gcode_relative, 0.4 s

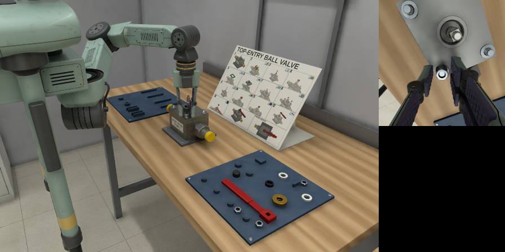R 552 -27 111, 0 0 -100, 90 -43 0, 26. Base. Camera 73 -834 534, 46 76 -46, 85 -52 0

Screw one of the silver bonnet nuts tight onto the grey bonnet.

G91 G1 X-0.4 Y0.4 Z-0.1 A0.0 B-0.1 C6.2 S13.4
